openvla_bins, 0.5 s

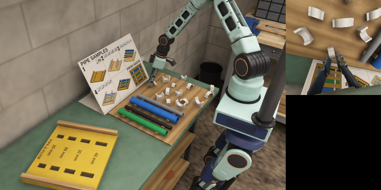R 47 -80 1576, -28 75 60, -4 61 -79, 19. Base. Camera 943, 2 -79 -61

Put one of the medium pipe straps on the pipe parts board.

128 135 134 128 128 128 18 128 128 128
